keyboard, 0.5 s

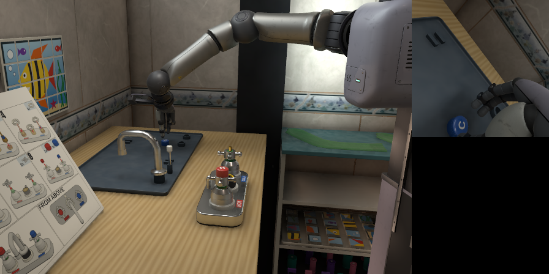R -132 348 1195, 0 100 0, 13 0 99, 33, tips 12 16 104, 20 62 105, 5 62 105, -8 34 55. Base. Camera 396, 0 29 96, 100 -1 0

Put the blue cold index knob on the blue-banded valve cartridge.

> f19
